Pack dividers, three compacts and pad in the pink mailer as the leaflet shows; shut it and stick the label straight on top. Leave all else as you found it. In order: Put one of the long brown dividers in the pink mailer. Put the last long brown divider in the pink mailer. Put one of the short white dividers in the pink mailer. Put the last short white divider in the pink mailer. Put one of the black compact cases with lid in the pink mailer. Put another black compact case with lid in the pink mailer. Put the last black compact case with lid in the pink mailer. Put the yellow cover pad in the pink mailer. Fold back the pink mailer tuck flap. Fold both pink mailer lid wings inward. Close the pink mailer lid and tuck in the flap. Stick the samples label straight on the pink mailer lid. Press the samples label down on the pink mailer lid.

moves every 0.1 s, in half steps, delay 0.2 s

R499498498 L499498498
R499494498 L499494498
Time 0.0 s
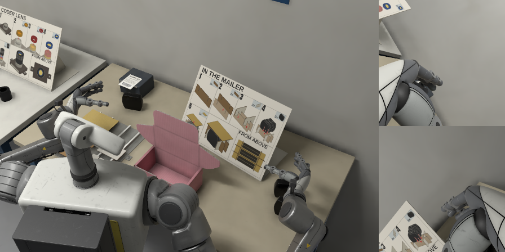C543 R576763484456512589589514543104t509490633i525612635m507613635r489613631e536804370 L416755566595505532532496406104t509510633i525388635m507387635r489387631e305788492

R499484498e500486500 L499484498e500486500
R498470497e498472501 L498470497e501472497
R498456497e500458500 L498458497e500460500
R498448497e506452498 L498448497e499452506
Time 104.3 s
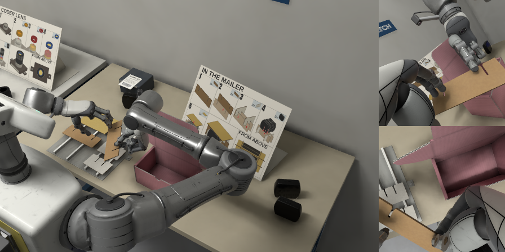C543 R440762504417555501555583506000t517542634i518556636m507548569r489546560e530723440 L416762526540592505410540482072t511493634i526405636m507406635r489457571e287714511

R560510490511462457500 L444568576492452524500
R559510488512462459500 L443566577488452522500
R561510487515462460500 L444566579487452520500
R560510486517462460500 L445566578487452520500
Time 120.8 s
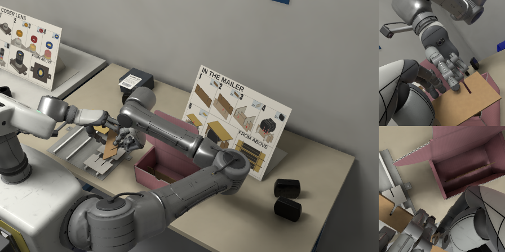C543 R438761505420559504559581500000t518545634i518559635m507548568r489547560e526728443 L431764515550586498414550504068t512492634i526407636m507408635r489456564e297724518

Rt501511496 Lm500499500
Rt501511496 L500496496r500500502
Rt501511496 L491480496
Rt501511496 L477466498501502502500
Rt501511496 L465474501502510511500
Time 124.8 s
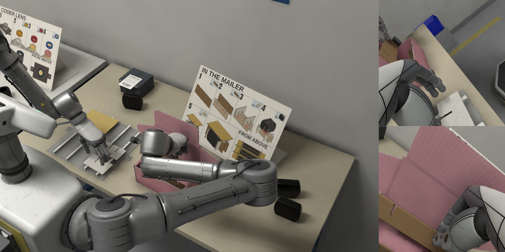C543 R487775501504600508555491583000t517544634i518559635m507548568r489547560e542715423 L409797525501600499418502557071t511493634i526405636m507405635r489457571e338677537

R505564504499500503500e492540498
R502560499e492536498
R500550496e492532498
R498538497e493526500
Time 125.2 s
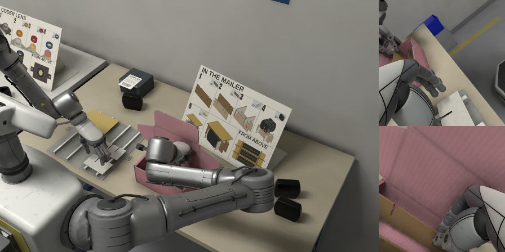C543 R489789503501600505556495583000t517544634i518559635m507548568r489547560e541723422 L409797525501600499418502557071t511493634i526405636m507405635r489457571e338677537

R501528497
R501518497
hold
hold
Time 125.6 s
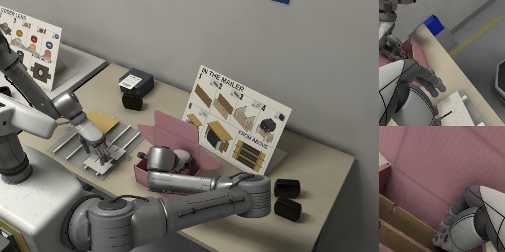C543 R488798503501600505555495583000t517544634i518559635m507548568r489547560e540728422 L409797525501600499418502557071t511493634i526405636m507405635r489457571e338677536

Rt501508497i501492497
Rt500503499i500497499
Rt500499500i500501500
hold
Rt500499500i500501500
Rt500499500i500501500
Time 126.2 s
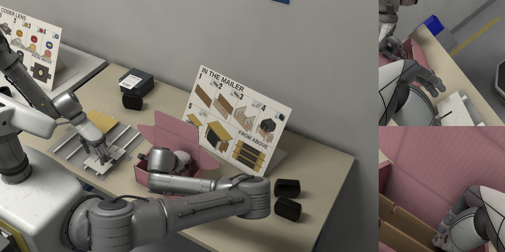C543 R489799503501600505555495583000t517543635i518560635m507548568r489547560e540729422 L409797525501600499418502557071t511493634i526405636m507405635r489457571e338677537

Rt500498500i500502500
hold
Rt500498500m500500502r500499502
Rt500498500m500499505r500497506
Ri499500500m500499504r500497507
Rm500499507r500498507
Rm499500505r500499505
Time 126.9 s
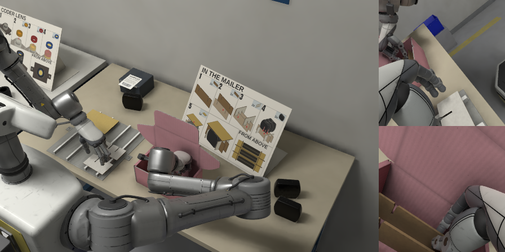C543 R489799503501600505555495583000t517540635i518562636m507548570r489545563e540729422 L409797525501600499418502557071t511493634i526405636m507405635r489457571e338677536

Rm499501504
R502496499m500500502r500500502
R502494499m500500502
R500492500m500500502
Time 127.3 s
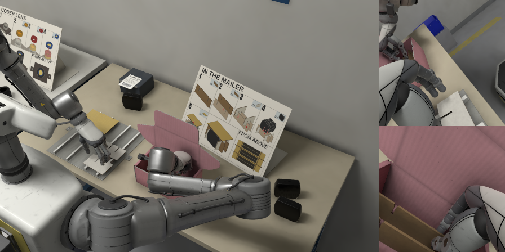C543 R489799503501600505555495583000t517539635i517562636m507547577r489543570e540729422 L409797525501600499418502557071t511493634i526405636m507405635r489457571e338677536

R499490498m500500502
R499488498
R501486497
R501480497
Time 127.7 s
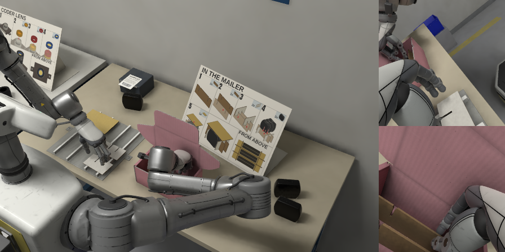C543 R489798503501600505555495583000t517539635i517562636m507547579r489543571e540728422 L409797525501600499418502557071t511493634i526405636m507405635r489457571e338677536

R501478497
R499484498
hold
hold
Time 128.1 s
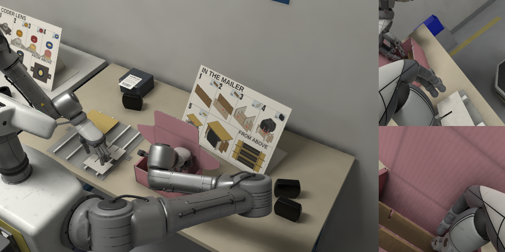C543 R489794503501600505555495583000t517539635i517562636m507547580r489543571e540726422 L409797525501600499418502557071t511493634i526405636m507405635r489457571e338677536

hold
R495478489t500497500i500503500
R489456483502498499500t499496500e506474501
R476438482507490496500e508464502
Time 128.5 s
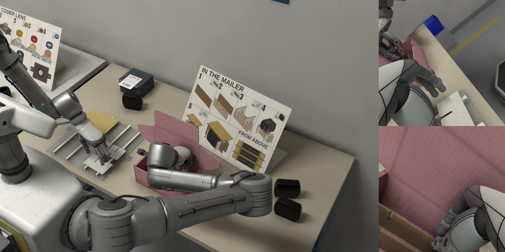C543 R489793503501600505555495583000t517539635i517562636m507547580r489543571e540726422 L409797525501600499418502557071t511493634i526405636m507405635r489457571e338677536

R463432483513480491500
R445438488522464486500
R432448494530450481500
R426456495538442481500e500508493
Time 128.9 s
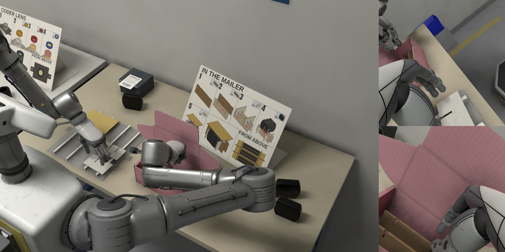C543 R483781500505599513546487588005t516535635i517565635m507547580r489543571e542720422 L409797525501600499418502557071t511493634i526405636m507405635r489457571e338677537

R423458495539442482500e506510487
R425458494541442486500e505510482
R426458495542440492500e509512470
R429460496543440496500e513516461
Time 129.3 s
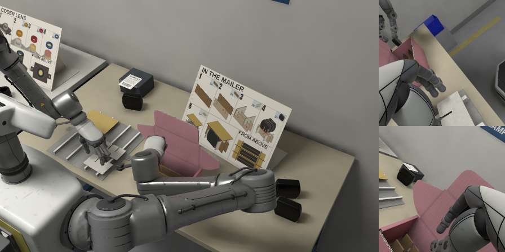C543 R468771501508591540506460591005t516535635i517565635m507547580r489543571e542721421 L409797525501600499418502557071t511493634i526405636m507405635r489457571e338677537

R430462495543440501500e511524457
R434464497543444504500e509534459
R441468497538448504500e501542464
R456474497531458504500e496542472
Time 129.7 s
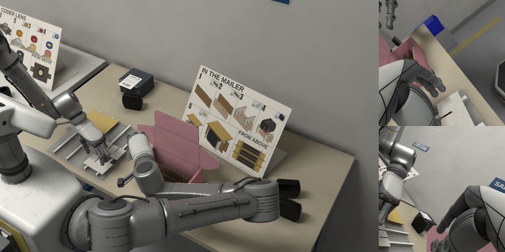C543 R452762501488575565470435570005t516535635i517565635m507547580r489543571e544724416 L409797525501600499418502557071t511493634i526405636m507405635r489457571e338677537

R468484499521468503500e495540477
R483492499511482502500e495532484
hold
hold
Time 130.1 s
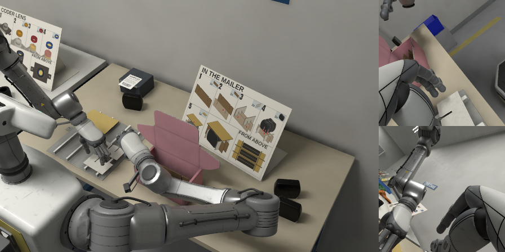C543 R443756502469561573456423546005t516535635i517565635m507547580r489543571e543731410 L409797525501600499418502557071t511493634i526405636m507405635r489457571e338677537

hold
Lt499506500i500492498m500497500r500500501
Lt497521497i500476492m500484496r499497516
Lt495534491i499465486m500467488r497471544
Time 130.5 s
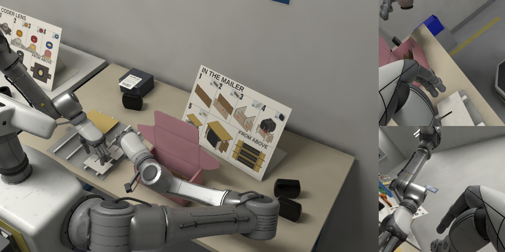C543 R442756502468560573456422545005t516535635i517565635m507547580r489543571e543733409 L409797525501600499418502557072t511493634i526405635m507405635r489457571e338677537

Lt496534485i499463480m500461481r495424543
Lt497525485r497407515
Li500489490r502434492
Lt500506494m500494495r504473488
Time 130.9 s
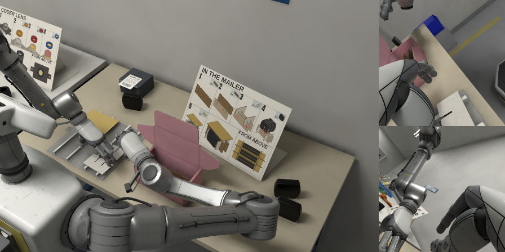C543 R442756502468560573456422545005t516535635i517565635m507547580r489543571e543733409 L409797525501600499418502557104t506530624i525364618m507367620r485404623e338677537

Lr503492495
Lr501497498
Li500500501m500500501r501500500
L499502498t500499500i500504504m500504504r500504504
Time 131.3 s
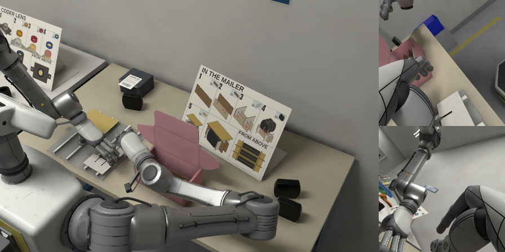C543 R442756502468560573456422545005t516535635i517565635m507547580r489543571e543733409 L409797525501600499418502557104t506539615i525358611m507358613r488357609e338677537

L499510498t501495503i500507507m500508507r500508507
L499516498500502500500t501492507i500510509m500510509r500510509
L499518498t501489509i500510509m500511509r500511509
L499518498501502497500t501488508i500511509m500511509r500511509
L500518496t501489505i500511508r500511508
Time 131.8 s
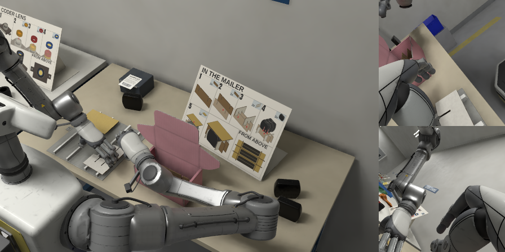C543 R442756502468560573456422545005t516535635i517565635m507547580r489543571e543733409 L409799525501600498418502557104t506534618i525365619m507365620r489365616e339679537

L500520496t501492504i500505504m500505504r500504503
L499522498i500505503m500504502r500503502
L499524498t500499500i500501500m500501500
L501526497t499505498i500505502m500503501
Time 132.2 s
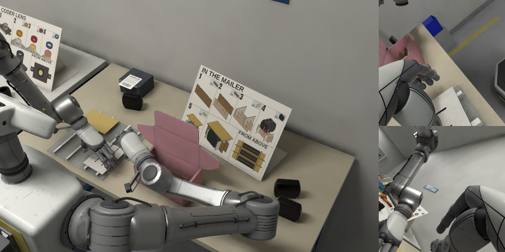C543 R442756502468560573456422545005t516535635i517565635m507547580r489543571e543733409 L409803525502600499418503558104t508521628i525377629m507376629r489377626e338684538

L500520496t500504498i500501501m500501501r500501501
L499508498t500499499
Lt500498500
Lt500497501
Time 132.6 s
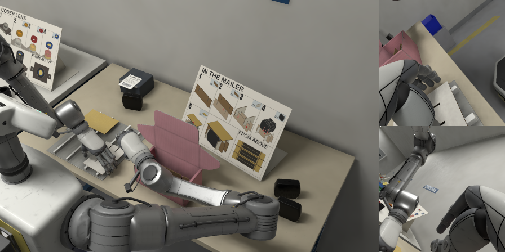C543 R442756502468560573456422545005t516535635i517565635m507547580r489543571e543733409 L409809525502600498419503558104t507522628i525381630m507379631r489378627e339689539

L501498497t500499500m500501500r500501500
Lt500497502i500504503m500504503r500504502
Lt501495503i500505503m500505503r500505503
Li500507504m500505503r500504503
Lt501495503i500508503m500506502r500505502
